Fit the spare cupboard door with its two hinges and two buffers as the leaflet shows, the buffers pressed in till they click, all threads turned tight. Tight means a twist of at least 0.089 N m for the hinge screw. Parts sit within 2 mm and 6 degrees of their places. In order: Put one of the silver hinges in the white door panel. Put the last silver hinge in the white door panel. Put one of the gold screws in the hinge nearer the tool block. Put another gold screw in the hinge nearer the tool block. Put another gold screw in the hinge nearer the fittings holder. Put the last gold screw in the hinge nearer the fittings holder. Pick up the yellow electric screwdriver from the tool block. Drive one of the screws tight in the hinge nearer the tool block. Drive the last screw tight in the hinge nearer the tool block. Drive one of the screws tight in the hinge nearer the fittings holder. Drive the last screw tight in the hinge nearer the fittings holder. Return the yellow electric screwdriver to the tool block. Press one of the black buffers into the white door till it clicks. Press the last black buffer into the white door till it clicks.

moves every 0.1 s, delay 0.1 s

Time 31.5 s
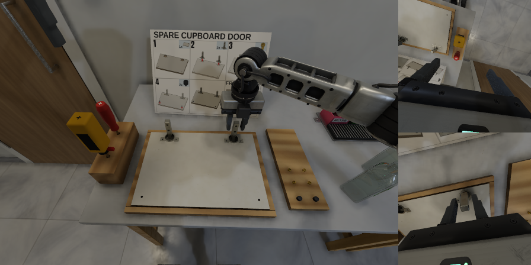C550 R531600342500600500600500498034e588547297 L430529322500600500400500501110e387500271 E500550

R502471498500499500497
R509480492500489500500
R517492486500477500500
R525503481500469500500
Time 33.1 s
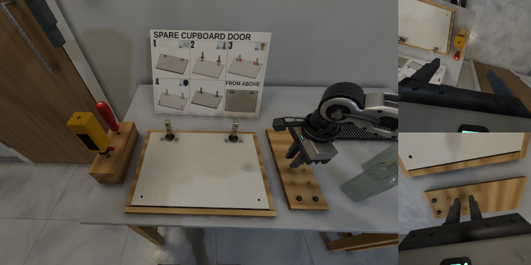C550 R569607310500600500491500600020e623542264 L430529322500600500400500501110e387500271 E500550

hold
hold
hold
R500500501
hold
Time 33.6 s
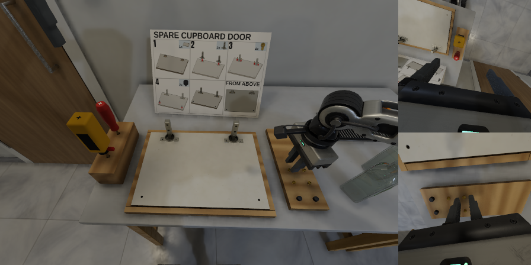C550 R569609310500600500488500599020e623542263 L430529322500600500400500501110e387500271 E500550

hold
hold
R502506499
R504512498
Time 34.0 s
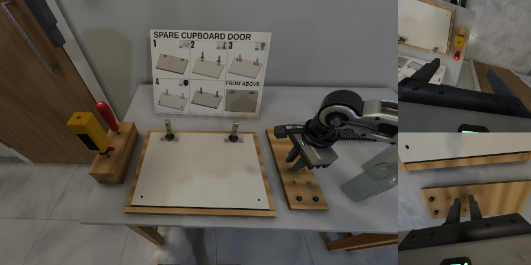C550 R569610310500600500489500599020e623543263 L430529322500600500400500501110e387500271 E500550

R504513499
R501510500
R500506500
hold
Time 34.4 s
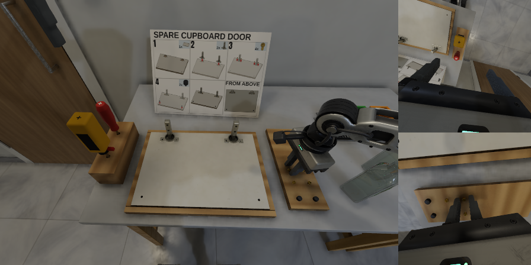C550 R570615310500600500489500599020e623544263 L430529322500600500400500501110e387500271 E500550

hold
R500500500500500500480
hold
hold
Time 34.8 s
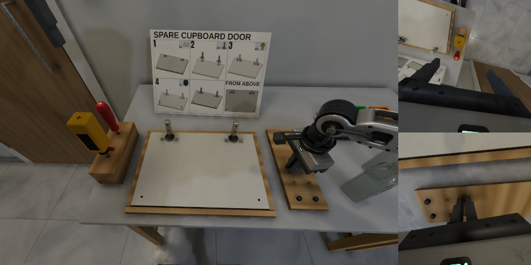C550 R570615310500600500489500599008e623544263 L430529322500600500400500501110e387500271 E500550

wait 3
R500496500
R500491500
R500486500
R498482500
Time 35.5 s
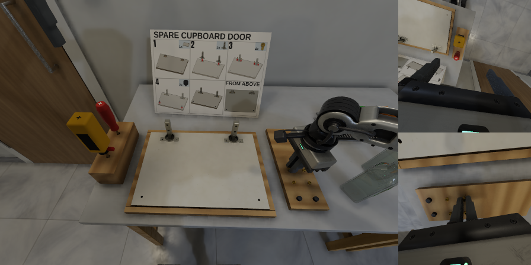C550 R570611310500600500489500599008e623543262 L430529322500600500400500501110e387500271 E500550

R490481502
R479484504
R465491506e483504529
R454497508
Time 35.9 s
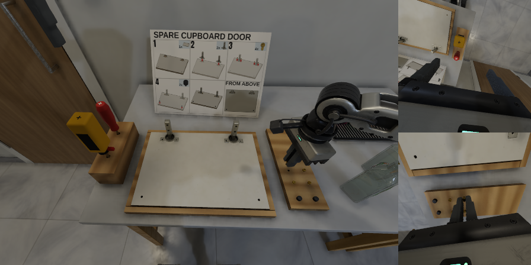C550 R561605311500600500489500599008e620543269 L430529322500600500400500501110e387500271 E500550

R449500509
R449500509
R449500509
R449500509
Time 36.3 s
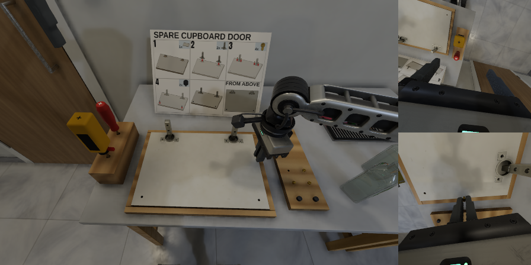C550 R539605316500600500489500599008e605548286 L430529322500600500400500501110e387500271 E500550

R449500509
R449499509
R449499509
R449500509
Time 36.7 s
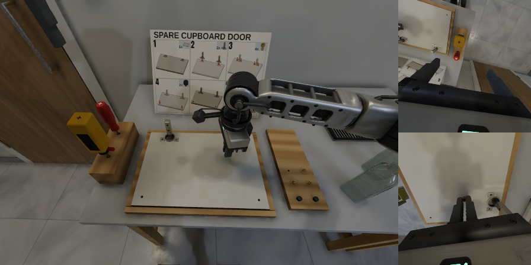C550 R517604320500600500489500599008e585551298 L430529322500600500400500501110e387500271 E500550

R449500509
R449500509
R449500509
R449499509
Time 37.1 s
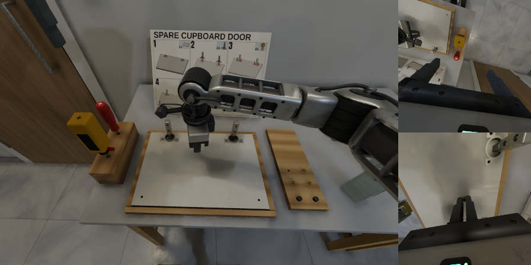C550 R494605324500600500489500599008e563551303 L430529322500600500400500501110e387500271 E500550

R449499509
R451500512
R462499523
R475499532
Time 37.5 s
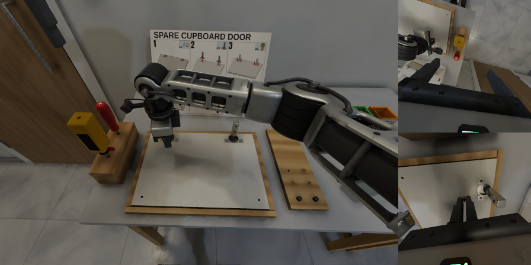C550 R474604330501600500489500599008e541548303 L430529322500600500400500501110e387500271 E500550

R487505528
R496510518
R500509509
R501506503
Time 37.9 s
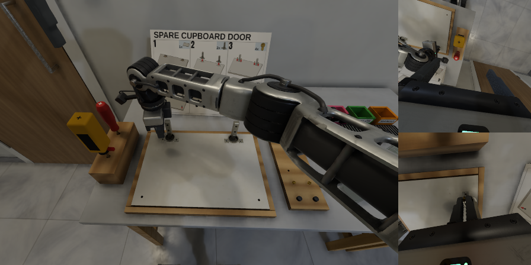C550 R471607339500600500489500599008e532547301 L430529322500600500400500501110e387500271 E500550

hold
hold
hold
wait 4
R500504501
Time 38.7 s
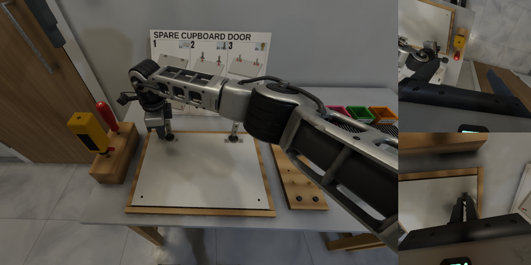C550 R471608339500600500489500599008e532547301 L430529322500600500400500501110e387500271 E500550

R501507502
R500507501
R500506500
R500505500
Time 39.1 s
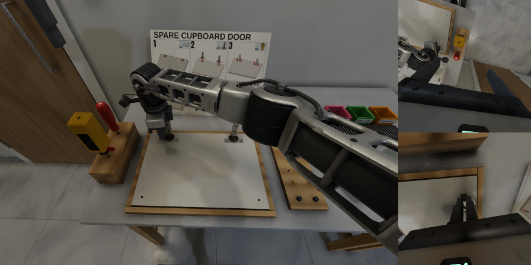C550 R471611339500600500489500599008e531548300 L430529322500600500400500501110e387500271 E500550

R500504501
R500502500
hold
hold
R500502500500500500510
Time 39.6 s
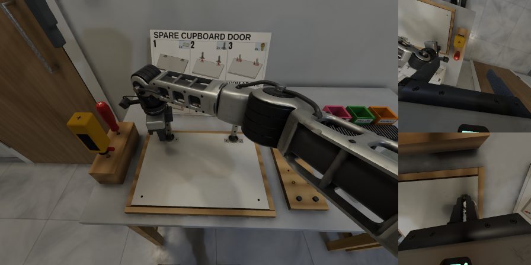C550 R471611339500600500489500599008e531549300 L430529322500600500400500501110e387500271 E500550

R500502500500500500508
hold
hold
R500496500
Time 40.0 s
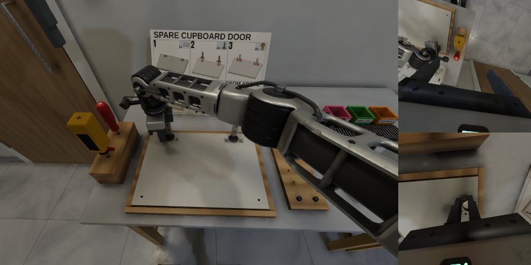C550 R471612339500600500489500599016e531549300 L430529322500600500400500501110e387500271 E500550

R500491500
R500486497
R501484490
R507487480
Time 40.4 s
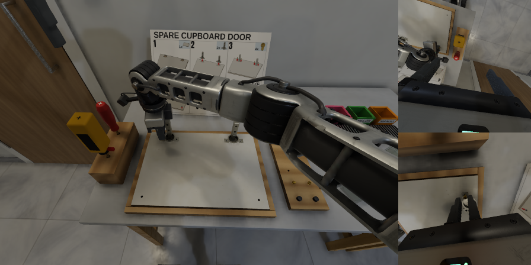C550 R471606337500600500488500599016e534547301 L430529322500600500400500501110e387500271 E500550

R516494469
R530500470
R543502480
R550501489
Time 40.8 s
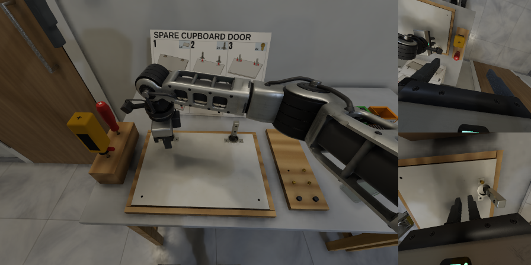C550 R483605326500600501488499599016e552550304 L430529322500600500400500501110e387500271 E500550

R552501492
R553501492
R553501492
R552501492e548503486
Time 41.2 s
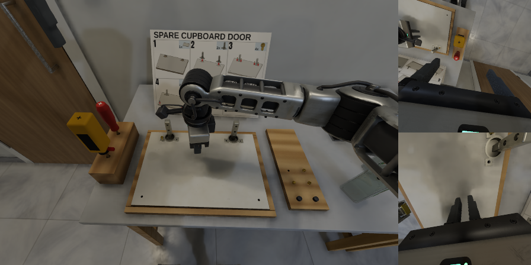C550 R506605322500600501489499599016e575550302 L430529322500600500400500501110e387500271 E500550

R552501492
R552501492499500499503
R552501492
R551501492
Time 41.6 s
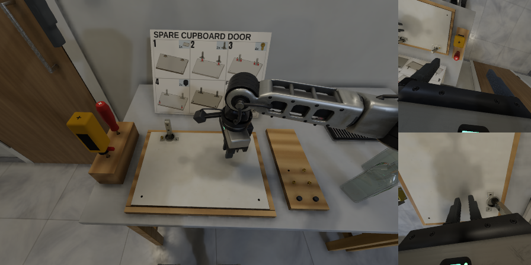C550 R528605318500600500489500599019e596550292 L430529322500600500400500501110e387500271 E500550

R551501493
R552501493
R552501492
R551500491
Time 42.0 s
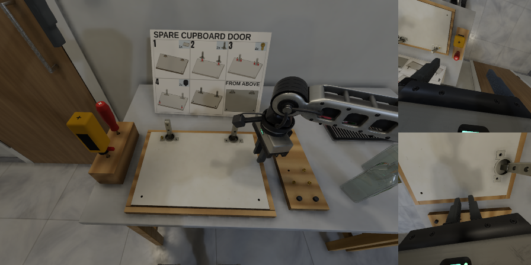C550 R551606315500600500489500599019e613546278 L430529322500600500400500501110e387500271 E500550

R551500492
R551501493
R550501493
R541504493
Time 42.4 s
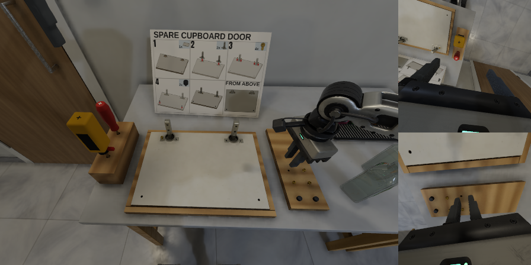C550 R573606311500600500489500599019e624540261 L430529322500600500400500501110e387500271 E500550

R525510496
R511511499
R504506500
hold
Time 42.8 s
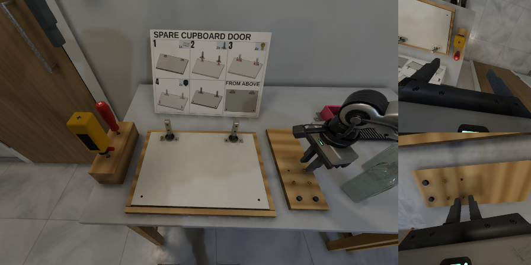C550 R580609310500600500489500599019e626539256 L430529322500600500400500501110e387500271 E500550

hold
hold
R499500500
hold
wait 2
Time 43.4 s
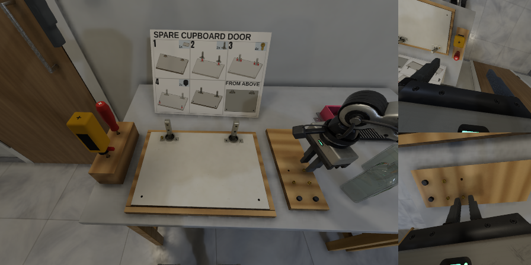C550 R580609310500600500489500599019e626539257 L430529322500600500400500501110e387500271 E500550

R501506499
R503512497
R503513497
R501510499
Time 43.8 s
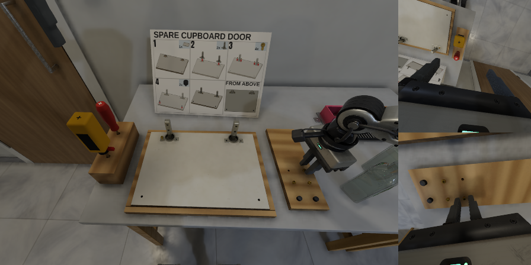C550 R581613309500600500489500599019e626540256 L430529322500600500400500501110e387500271 E500550

R500506500
hold
hold
R500500500500499501481
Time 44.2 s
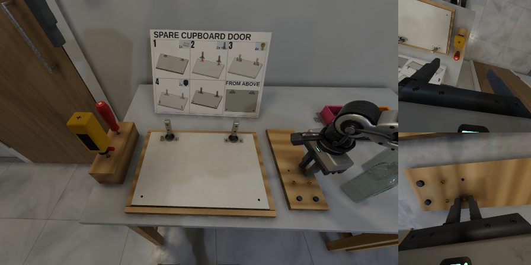C550 R581615309500600500489500599019e626541256 L430529322500600500400500501110e387500271 E500550

hold
R500500500500500500500
hold
hold
hold
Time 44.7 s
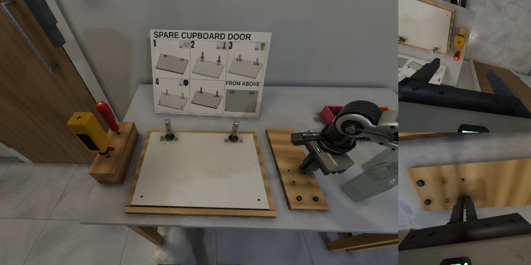C550 R581615309500600500488500599008e626541256 L430529322500600500400500501110e387500271 E500550

R500496500
R500491500
R500485500
R498482501
R491482502
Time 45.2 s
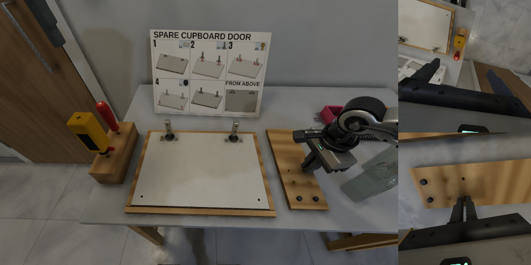C550 R581610309500600500488500599008e627539255 L430529322500600500400500501110e387500271 E500550

R481484504
R467490507e489504526
R456497509
R451500510
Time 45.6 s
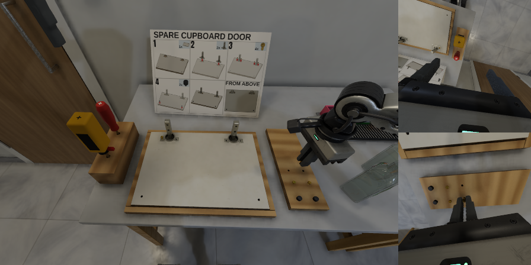C550 R570605311500600500488500599008e622541266 L430529322500600500400500501110e387500271 E500550

R450500510
R451500509
R451500509
R451500510
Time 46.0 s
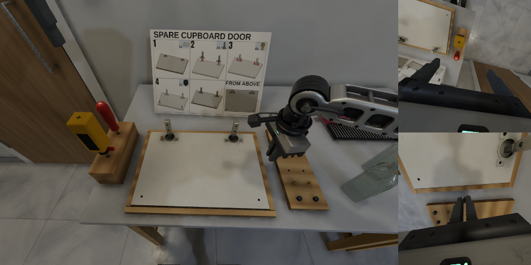C550 R549605316500600500488500599008e609547282 L430529322500600500400500501110e387500271 E500550

R451500510
R451500509
R451499509
R451499510
